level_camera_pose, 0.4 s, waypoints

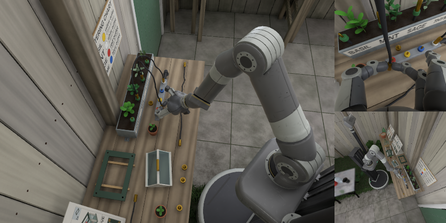R -64 1063 642, -63 71 30, 53 11 84, 6, tips 0 -17 157, 30 99 175, 0 13 159, -30 94 177. Base. Camera 1150, -3 87 50, 100 3 0
R484766411437571530553511584006t500500500i500500500m500500500r500500500 B500500500

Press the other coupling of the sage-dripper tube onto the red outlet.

R479764415423551538546503589000t500518488m500471479
